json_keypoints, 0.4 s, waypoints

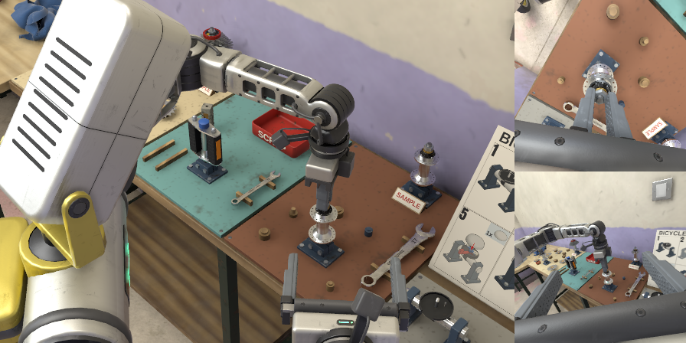R 373 -93 391, 25 97 -8, 97 -24 3, 110. L 450 281 140, 0 0 -100, 50 87 0, 16. Base. Camera 188 -624 1035, 11 74 -66, 99 -16 -1
{"right": {"points": [343.1, -208.6, 401.0, 309.5, -76.8, 389.1, 435.6, -108.5, 393.1]}, "left": {"points": [450.1, 281.2, 260.1, 459.4, 296.4, 140.1, 441.5, 265.3, 140.1]}, "base": [0.0, 0.0, 0.000]}

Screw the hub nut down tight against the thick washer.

{"right": {"points": [343.1, -208.5, 401.1, 309.6, -76.7, 389.2, 435.6, -108.4, 393.1]}, "left": {"points": [450.1, 281.1, 260.1, 461.9, 300.6, 140.1, 439.0, 260.8, 140.2]}}
